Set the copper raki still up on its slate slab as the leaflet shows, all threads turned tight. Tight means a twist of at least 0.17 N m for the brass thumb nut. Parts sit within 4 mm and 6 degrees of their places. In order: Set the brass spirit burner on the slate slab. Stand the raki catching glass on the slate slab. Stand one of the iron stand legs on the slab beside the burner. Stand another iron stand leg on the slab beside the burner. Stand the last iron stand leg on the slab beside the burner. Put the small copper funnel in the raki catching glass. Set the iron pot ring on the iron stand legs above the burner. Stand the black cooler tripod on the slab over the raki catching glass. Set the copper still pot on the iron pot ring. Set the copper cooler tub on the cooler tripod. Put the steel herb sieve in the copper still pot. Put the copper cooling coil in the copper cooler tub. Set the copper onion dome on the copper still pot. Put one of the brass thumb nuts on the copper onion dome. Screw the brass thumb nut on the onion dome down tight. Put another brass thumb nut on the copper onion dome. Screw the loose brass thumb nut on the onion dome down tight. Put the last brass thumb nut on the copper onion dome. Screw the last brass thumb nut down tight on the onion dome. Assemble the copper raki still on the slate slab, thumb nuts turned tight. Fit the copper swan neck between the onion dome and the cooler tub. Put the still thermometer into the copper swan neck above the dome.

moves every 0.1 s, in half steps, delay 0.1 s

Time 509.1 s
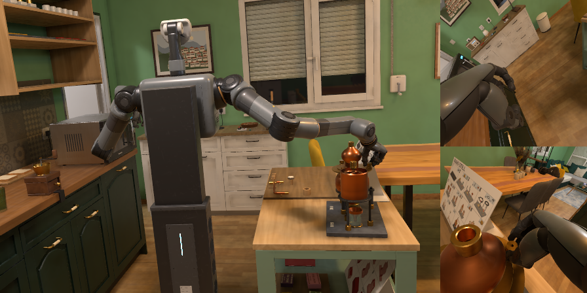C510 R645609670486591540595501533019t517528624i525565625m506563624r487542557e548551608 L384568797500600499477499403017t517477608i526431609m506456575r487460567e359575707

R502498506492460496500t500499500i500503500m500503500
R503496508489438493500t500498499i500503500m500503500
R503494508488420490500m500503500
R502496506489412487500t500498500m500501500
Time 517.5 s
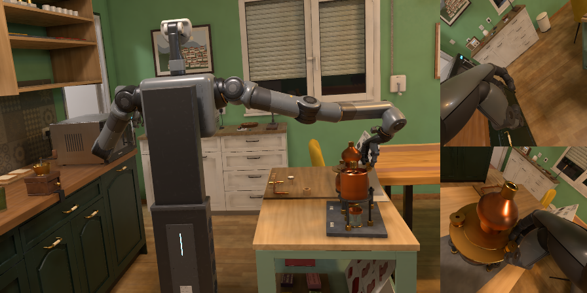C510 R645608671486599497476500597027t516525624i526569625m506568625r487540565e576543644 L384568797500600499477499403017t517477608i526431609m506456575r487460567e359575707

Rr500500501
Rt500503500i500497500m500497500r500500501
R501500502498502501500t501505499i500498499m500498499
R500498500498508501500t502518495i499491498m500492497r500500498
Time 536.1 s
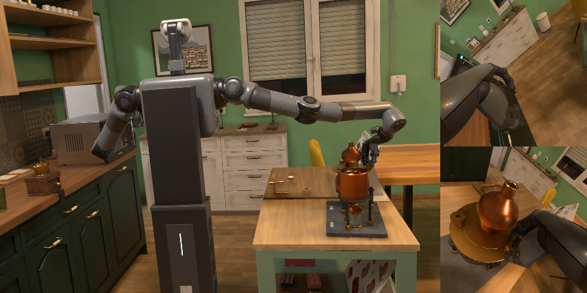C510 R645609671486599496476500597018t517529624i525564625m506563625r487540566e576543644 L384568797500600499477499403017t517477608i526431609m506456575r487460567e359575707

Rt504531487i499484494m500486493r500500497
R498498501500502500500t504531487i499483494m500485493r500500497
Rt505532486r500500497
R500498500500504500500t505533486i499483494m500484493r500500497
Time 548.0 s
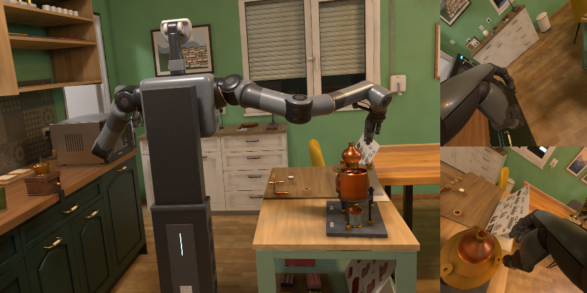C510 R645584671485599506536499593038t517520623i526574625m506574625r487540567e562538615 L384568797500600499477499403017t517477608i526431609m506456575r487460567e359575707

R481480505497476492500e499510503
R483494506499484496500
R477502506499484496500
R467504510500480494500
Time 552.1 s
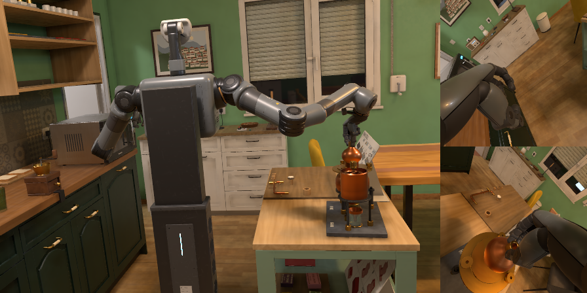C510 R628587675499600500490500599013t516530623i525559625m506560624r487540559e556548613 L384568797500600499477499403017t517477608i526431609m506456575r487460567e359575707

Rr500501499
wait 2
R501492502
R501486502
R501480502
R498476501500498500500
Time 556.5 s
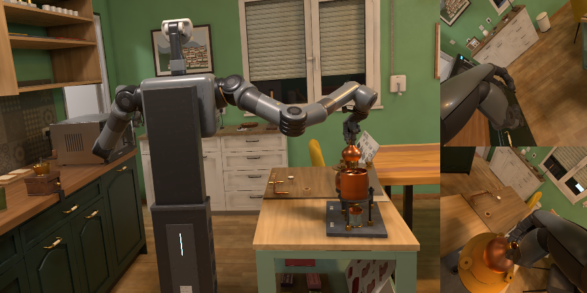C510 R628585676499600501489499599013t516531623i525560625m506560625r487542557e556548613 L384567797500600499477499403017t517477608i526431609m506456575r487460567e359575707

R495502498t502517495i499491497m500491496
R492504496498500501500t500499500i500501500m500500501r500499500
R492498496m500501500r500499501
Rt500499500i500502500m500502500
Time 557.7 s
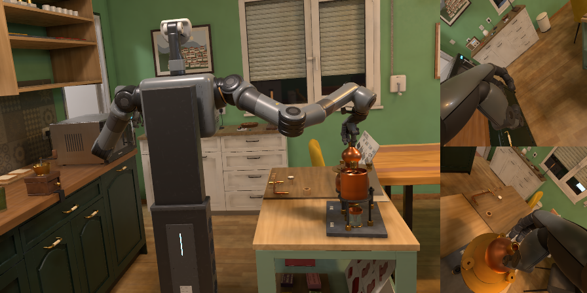C510 R627586675499600500489500599039t516519623i526574625m506576624r487540564e555548613 L384568797500600499477499403017t517477608i526431609m506456575r487460567e359575707

Rm500499500
hold
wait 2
R498482501
R500458500500502500500
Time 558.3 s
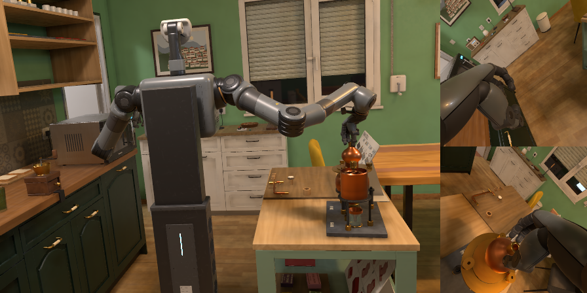C510 R627586675499600500489500599039t516519623i526574625m506574625r487540566e555548613 L384568797500600499477499403017t517477608i526431609m506456575r487460567e359575707

R500462500500512500500
R501488502500528500500
R502506499500536500500
R502512499501538502500
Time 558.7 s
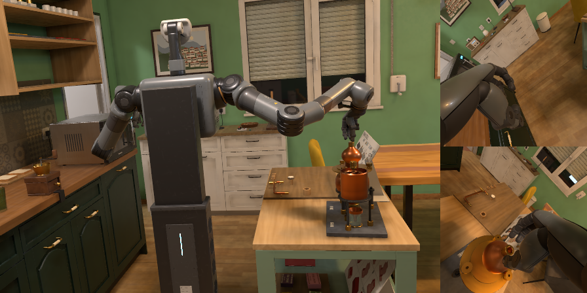C510 R627580675499600500499500600039t516519623i526574625m506574625r487540566e554547611 L384568797500600499477499403017t517477608i526431609m506456575r487460567e359575707

R502510499501530502500
R500506500500522500500
R500504500499512498500e491510499
R500502500
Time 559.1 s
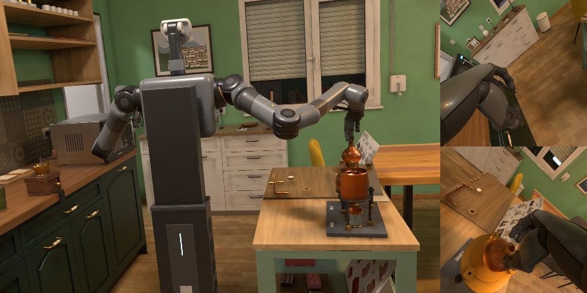C510 R627582675498600500522500598039t516519623i526574625m506574625r487540566e550549608 L384568797500600499477499403017t517477608i526431609m506456575r487460567e359575707

R501500502500500500500
hold
hold
hold
hold
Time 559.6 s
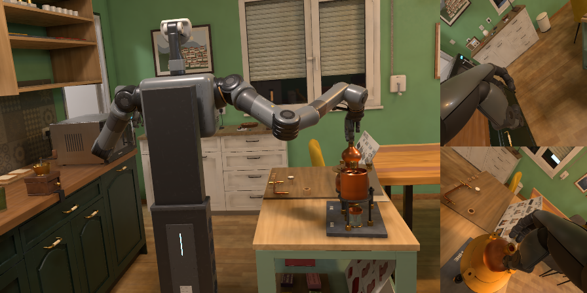C510 R627583675498600500524500597039t516519623i526574625m506574625r487540566e549550609 L384568797500600499477499403017t517477608i526431609m506456575r487460567e359575707

R502502499
R504502499
hold
hold
R500500500
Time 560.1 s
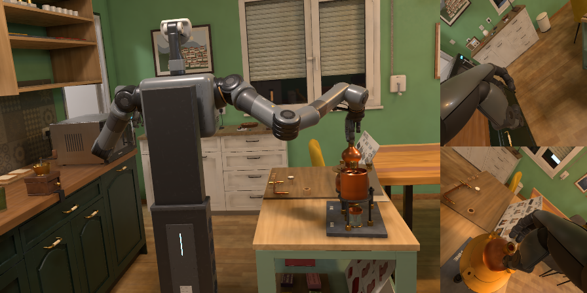C510 R628583675498600500523500597039t516519623i526574625m506574625r487540566e550550609 L384568797500600499477499403017t517477608i526431609m506456575r487460567e359575707

hold
R501512502
R501528504500502500500
R501526504
hold
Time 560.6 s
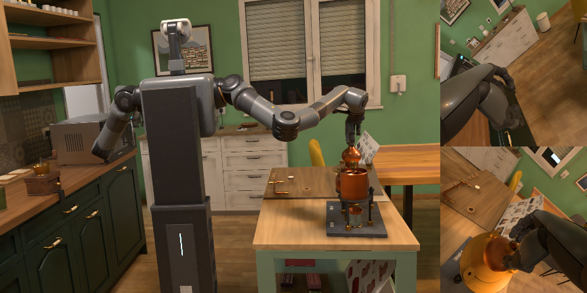C510 R628586676498600500524501597039t516519623i526574625m506574625r487540566e549551609 L384568797500600499477499403017t517477608i526431609m506456575r487460567e359575707

hold
hold
Rt500504501i499494500m500495500
hold
Ri499494500m500495500
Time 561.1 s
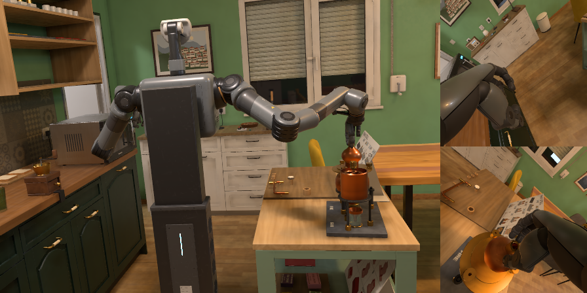C510 R628587676498600500524500597037t516519623i526573625m506573625r487540566e549552609 L384568797500600499477499403017t517477608i526431609m506456575r487460567e359575707

Rt500505500i499493500m500495500
Rt500506500i499493500m500495500
Ri499493500m500495500
Rt500505500i499493500m500494500
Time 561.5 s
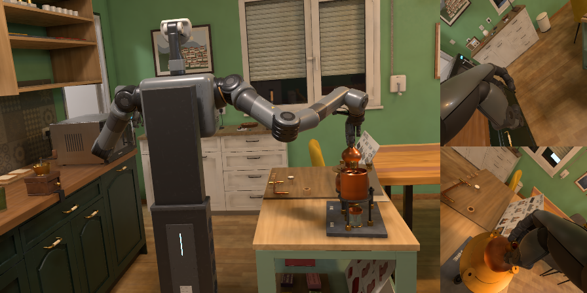C510 R628587676498600500524500597022t516526624i525563625m506566625r487540566e549552609 L384568797500600499477499403017t517477608i526431609m506456575r487460567e359575707

Rt500500499i499493500m500495500
Ri500498499m500494500
Rm500494500
Rt501508499i499493498m500498499
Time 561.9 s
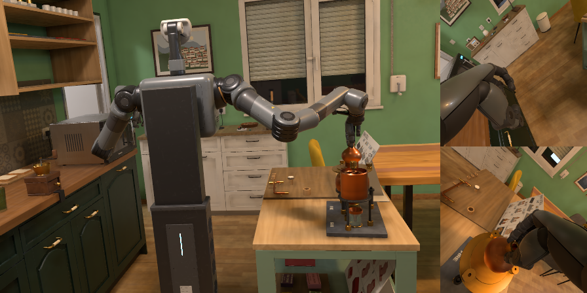C510 R628587676498600500524500597018t516525624i525560626m506561625r487540566e549552610 L384568797500600499477499403017t517477608i526431609m506456575r487460567e359575707

Rt501514497i499490497m500496497r500501499
Rt501511498i499492498m500497497r500501498
Ri499492498
Rt501511498i499491498m500496499r500500498
Rt501512497i499490497m500496498r500500498
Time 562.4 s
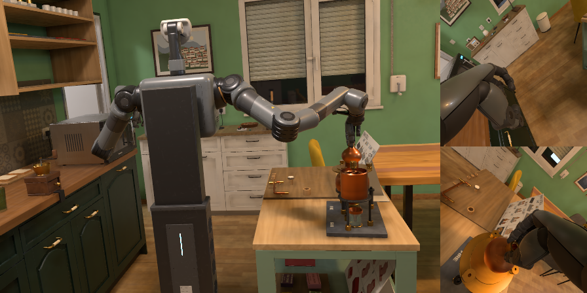C510 R628587676498600500524500597016t516526624i525559626m506560624r487541564e549552610 L384568797500600499477499403017t517477608i526431609m506456575r487460567e359575707

Rt501513497m500495498r500500498
Rt502514497i499490496
Rt502515496i499489496
Rt502517496m500495498
Ri499488496m500494498
Rt502518495r500500499
Rt502519494i499487495m500493497
hold
Rt502521494i499486495
Rt502522493i499485494m500492496
hold
Rt502524492i499484494m500491496r500501499
Rt502525492
Rt503526491i499483493
hold
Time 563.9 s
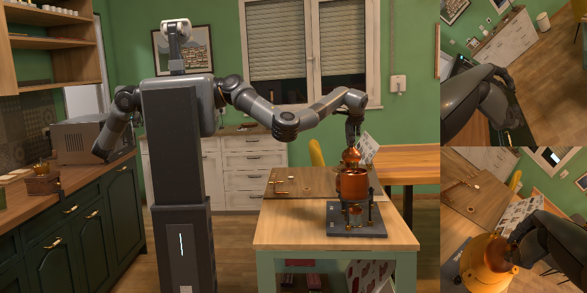C510 R628587676498600500525500597015t517527623i524558625m506559624r487542560e549552609 L384568797500600499477499403017t517477608i526431609m506456575r487460567e359575707

Rt503528490m500490495r500500499
Ri499482492
Rt503530489i498481492m500489495
hold
Rt503532488i498480492m500488495r500500499
hold
Rt503533487i498479491
Rt504534486m500487494
Rt504535485i498478490
hold
Rt504536484i498477489m500486493r500501499
hold
Rt504538483i498476489m500485493
hold
R502500499t504540482i498475488m500484492r500500499
R502494499t505540481
R500488500t505541480i498474487m500483491
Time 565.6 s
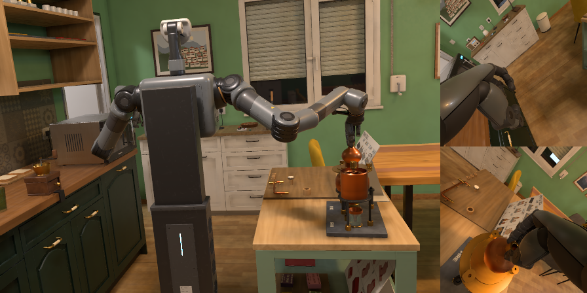C510 R628587676499600500525500597014t517528623i524558626m506559625r486543558e549552609 L384568797500600499477499403017t517477608i526431609m506456575r487460567e359575707

R500484500
R500480500
R498478501499500498500
R494480500
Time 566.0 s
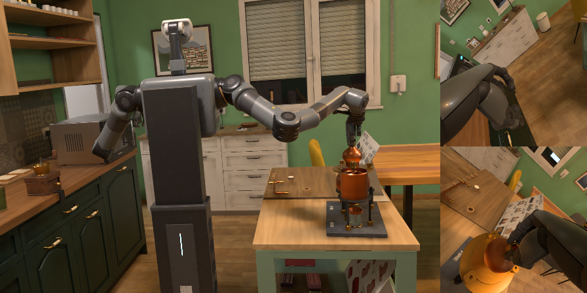C510 R628587676498600500525501597013t516529623i524557625m506559625r486543557e549552609 L385567797500600499477499403017t517477608i526431609m506456575r487460567e359575707

R491480499499502498500
hold
Rt509541480i498477489m500480488
hold
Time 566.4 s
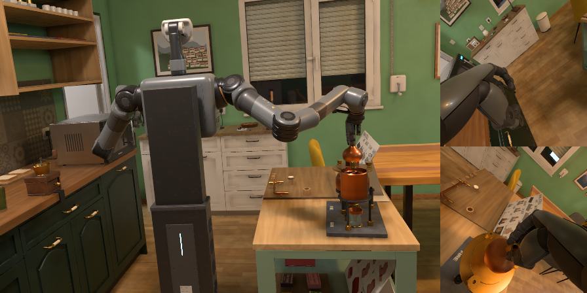C510 R628586676498600500526501597013t513529623i524556625m506560625r486543557e549551609 L384567797500600499477499403017t517477608i526431609m506456575r487460567e359575707

hold
R496486499500502500500
R494486500500504500500
R493484498499506498500
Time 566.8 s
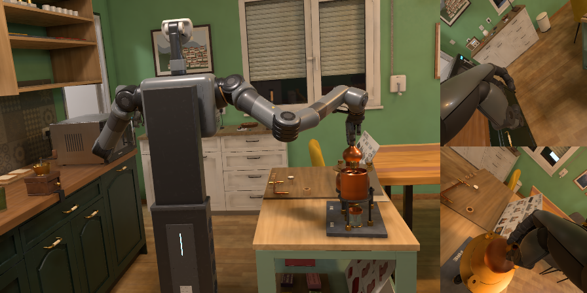C510 R628586676498600500526501597013t514529623i524556625m506560625r486543557e549551609 L385567797500600499477499403017t517477608i526431609m506456575r487460567e359575707

R493484498499508498500
R494486500499508498500
R494486500499508498500
R496486499500508500500
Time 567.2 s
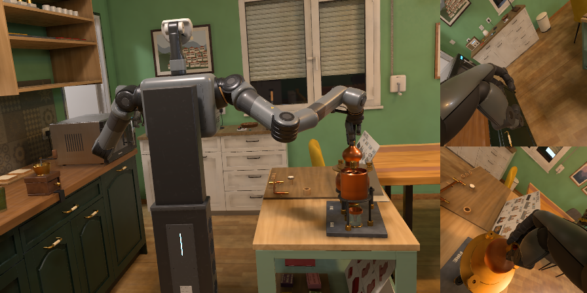C510 R628586675498600500531501595013t514529623i524556625m506560625r486543557e547552608 L384567797500600499477499403017t517477608i526431609m506456575r487460567e359575707

R494486500500508500500
R494486500499508498500
R494484500499508498500
R494484500500508500500
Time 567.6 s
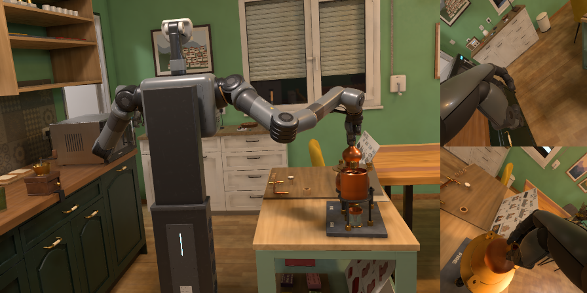C510 R628586676498600500537501593013t514529623i524556625m506560625r486543557e546552608 L385568797500600499477499403017t517477608i526431609m506456575r487460567e359575707

R494486500500510500500
R494476500499508498500
R494476500499506498500
R496480499499506498500
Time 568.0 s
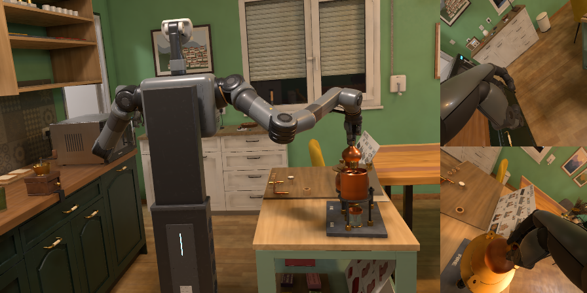C510 R628585676498600500543501590013t514529623i524556625m506560625r486543557e545552607 L384568797500600499477499403017t517477608i526431609m506456575r487460567e359575707

R493486498500506500500
hold
hold
R496486499
